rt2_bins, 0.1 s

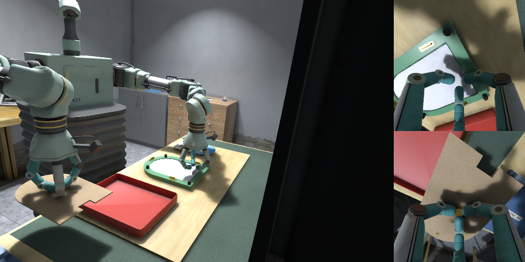R 474 -316 123, 0 0 -100, 14 -99 -1, 12, tips 0 -15 132, 12 7 132, -12 6 132. L 570 127 47, 0 0 -100, 99 14 0, 19, tips 0 17 133, 15 -9 132, -15 -9 133. Base. Camera 984 -553 443, -50 82 -30, 84 54 8

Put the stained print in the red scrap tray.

0 128 128 128 128 128 128 255 128 128 128 128 128 128 128 128 128 128 128 126 128 128 128 239 128 127 128 128 128 128 128 128 128 128 128 128
